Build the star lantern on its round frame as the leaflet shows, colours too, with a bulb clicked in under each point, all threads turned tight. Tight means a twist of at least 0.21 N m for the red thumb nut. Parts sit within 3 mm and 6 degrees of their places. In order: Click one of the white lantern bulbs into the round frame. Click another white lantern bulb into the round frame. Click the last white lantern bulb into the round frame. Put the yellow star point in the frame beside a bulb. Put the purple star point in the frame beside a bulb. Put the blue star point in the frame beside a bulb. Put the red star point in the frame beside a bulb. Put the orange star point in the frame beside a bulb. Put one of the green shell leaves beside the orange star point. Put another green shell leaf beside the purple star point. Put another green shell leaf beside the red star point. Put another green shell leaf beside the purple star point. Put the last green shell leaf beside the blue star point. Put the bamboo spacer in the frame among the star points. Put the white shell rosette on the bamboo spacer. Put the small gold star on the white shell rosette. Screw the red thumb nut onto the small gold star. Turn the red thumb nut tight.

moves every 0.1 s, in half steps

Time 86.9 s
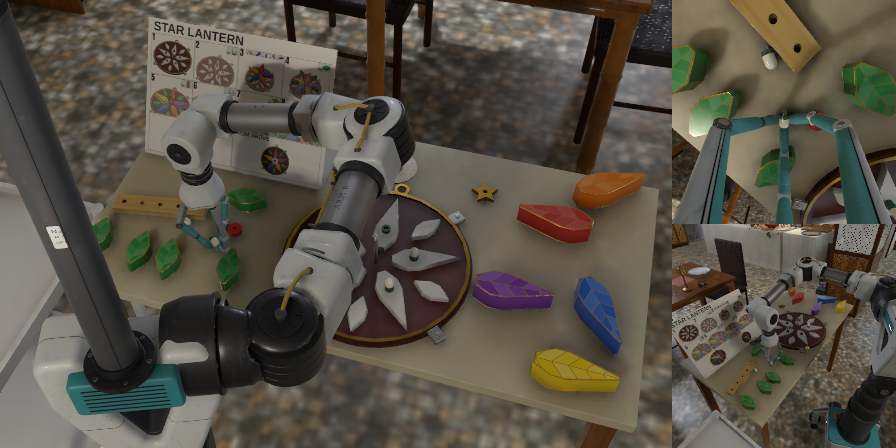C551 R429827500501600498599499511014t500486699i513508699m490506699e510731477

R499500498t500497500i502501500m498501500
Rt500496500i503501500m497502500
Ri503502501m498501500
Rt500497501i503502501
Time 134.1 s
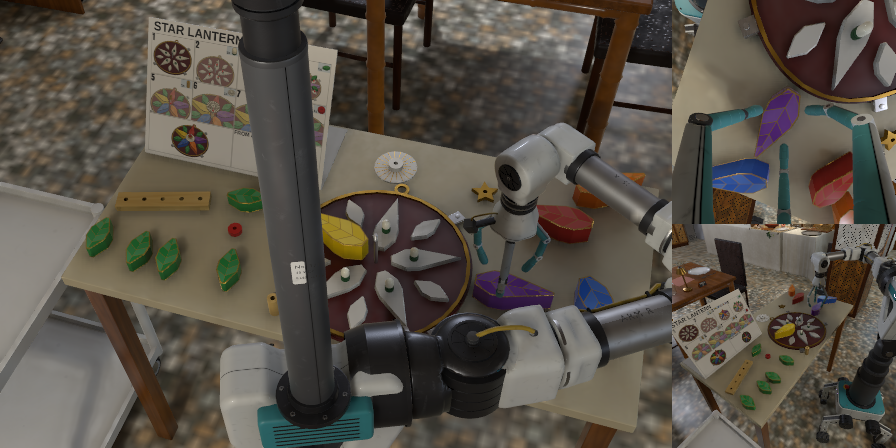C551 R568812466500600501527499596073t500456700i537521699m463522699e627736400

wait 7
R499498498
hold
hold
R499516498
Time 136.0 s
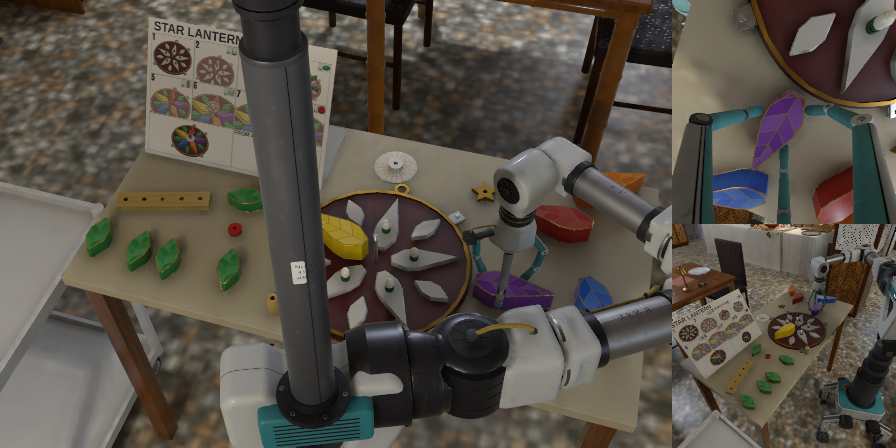C551 R568820465500600500526500596071t500458700i536521699m464521699e627737400

Rt500505500
Rt500505500i496498500m504497500
Rt500502500i498499500m502499500
Rt500504499i495497499m505497499
hold
Rt500505499i495496499m505496499
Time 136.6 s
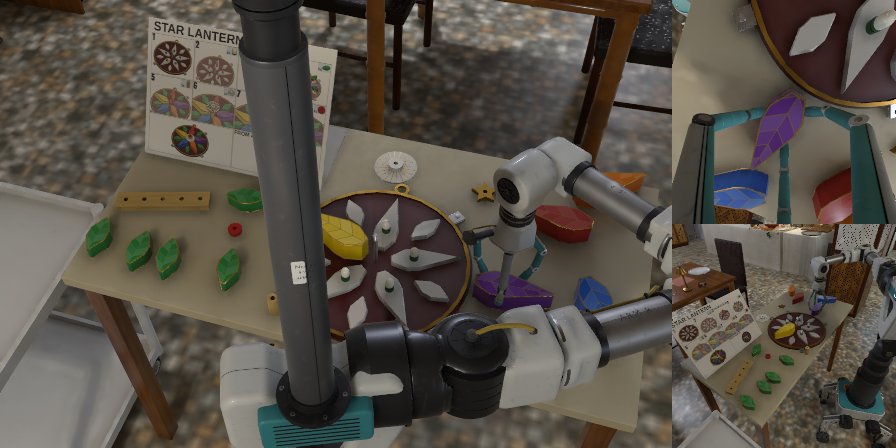C551 R568820465500600500526500596064t500461699i533520699m467520699e627737400

hold
hold
R499474498
R496450501
R479426508500496500500
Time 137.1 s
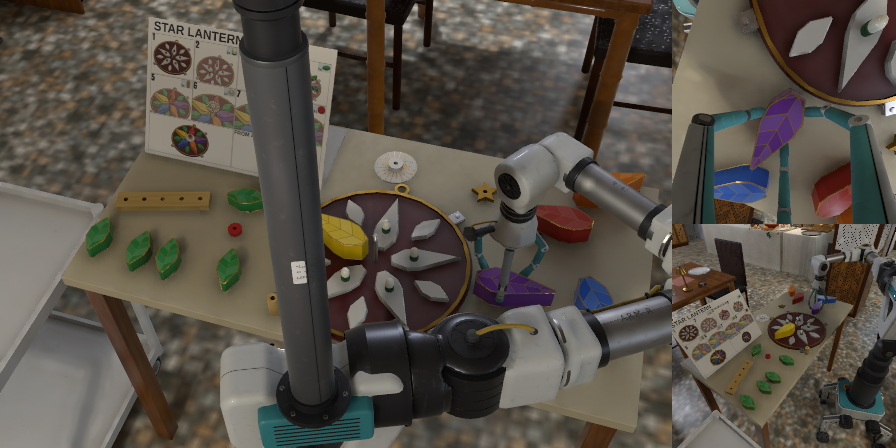C551 R568817465500600500526500596064t500461699i533519699m467520699e628737400

R454420522500492500500
R418436542500484500500e469486591
R388456558498478499500e452488624
R367470568498474499500
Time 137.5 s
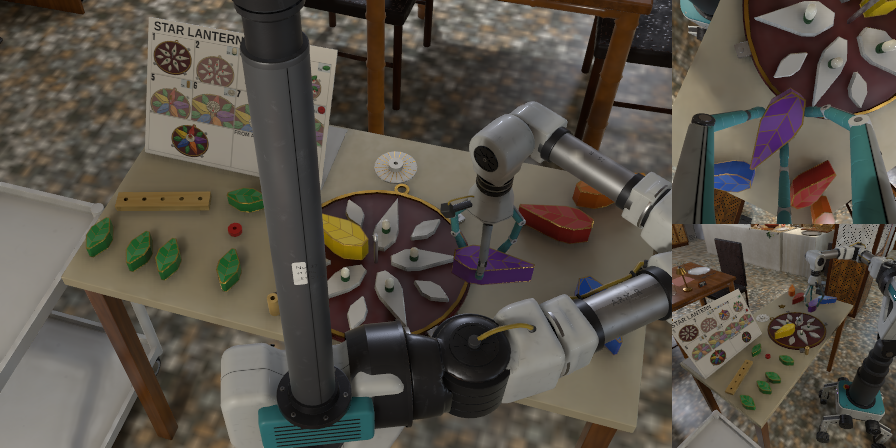C551 R555806473500600500517501598064t500461699i533519699m467520699e623735412

R359476573500472500500
R362480569500472500500
R375484563502474501500i497495499m503496499
R407500545502482501500
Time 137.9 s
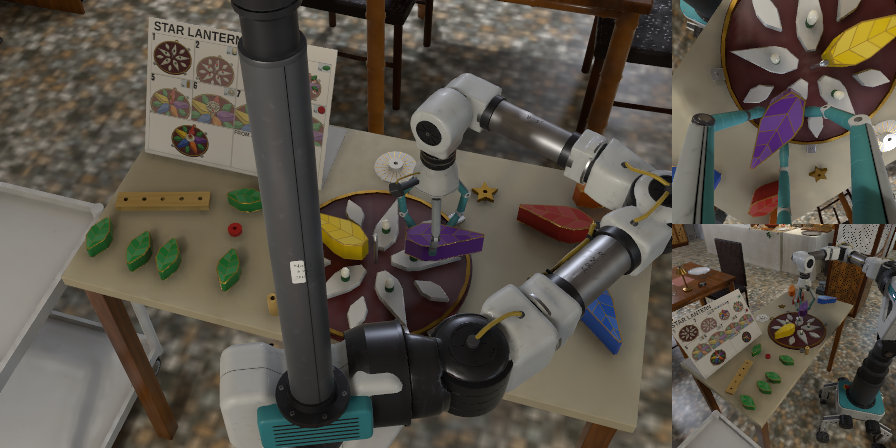C551 R533803484500600499502501600064t500461699i533519699m467519699e610734436

R444514527502490501500
R476518510
hold
hold
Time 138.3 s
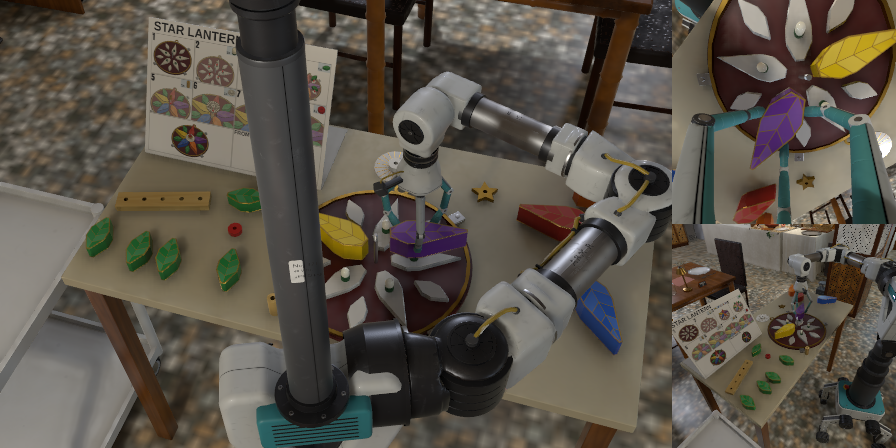C551 R529806487500600499499501600064t500461699i533519699m467519699e605735442

hold
hold
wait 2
R497514497500498500500
R496532499
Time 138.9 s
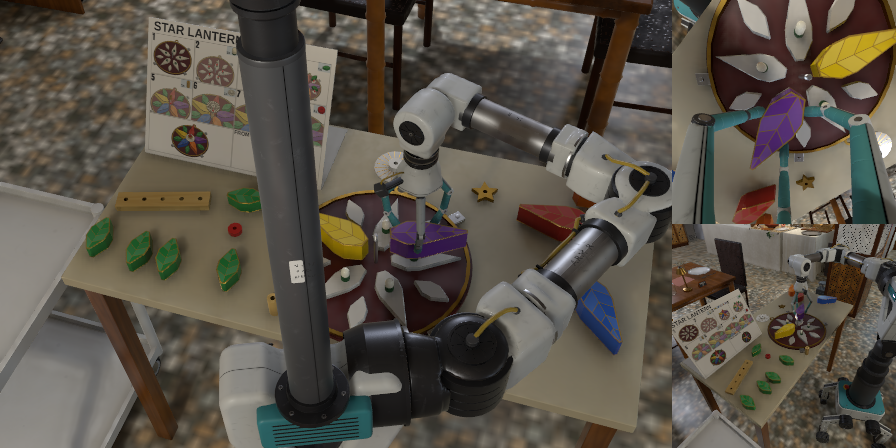C551 R529807487500600500499500600064t500461699i533519699m467519699e605735441

R496546499i497496500m502496500
R496548499501500498500
R499540498
R499530498
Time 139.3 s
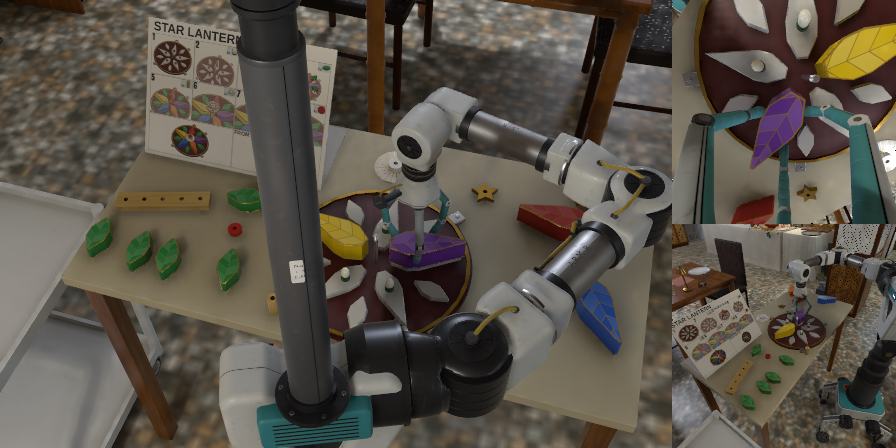C551 R529814487500600499498501600064t500461699i533519700m467519699e604738442

R499522498
R499518498
hold
hold
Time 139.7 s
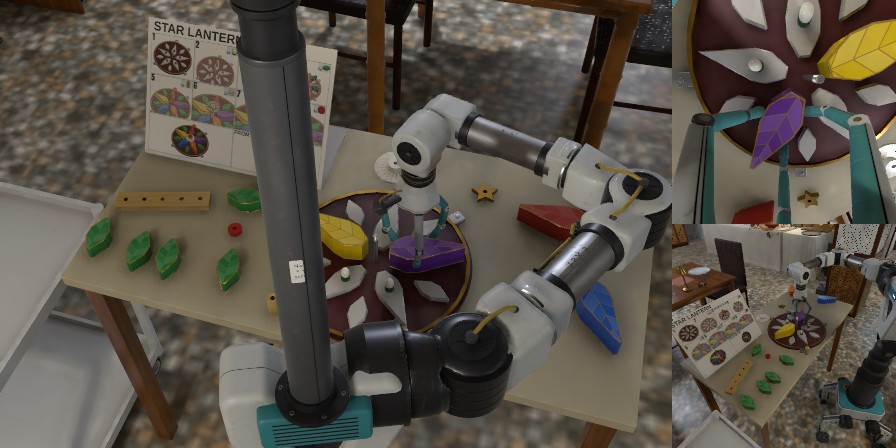C551 R529818487501600500499500600064t500461699i533519700m467519699e604739442

hold
Rt500504500i498497500m502497500
Rt500501500i499499500m501499500
Rt500499500i501500500m499500500
Rt500499500i501501500m499501500
Rt500498500i502501500m498501500
Ri502501500m498501500
R497494497
R499468498e501484498
R501438496t500498500i502501500m498501500e506472493
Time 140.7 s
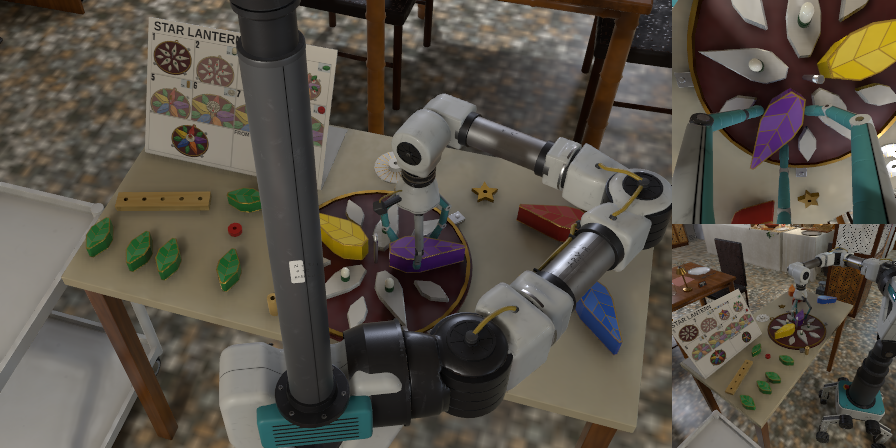C551 R529818487501600500499500600070t500458700i535520700m465521699e604739442

R519414491500508500500
R544414480500520500500t500499500
R583442467500540500500
R616474454500556500500
